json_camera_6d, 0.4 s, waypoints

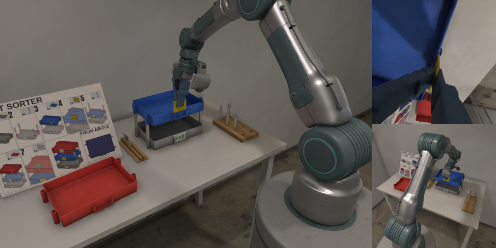R -26 -84 1154, -19 92 36, 56 40 -72, 2. Camera 1465, 0 -87 -49
{"arm": {"position": [-0.026, -0.084, 1.154], "rotation": [0.803, -0.062, 0.593, 0.565, 0.399, -0.723], "gripper": 0.002}}

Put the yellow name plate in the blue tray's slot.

{"arm": {"position": [-0.026, -0.074, 1.159], "rotation": [0.803, -0.062, 0.593, 0.565, 0.398, -0.723], "gripper": 0.000}}
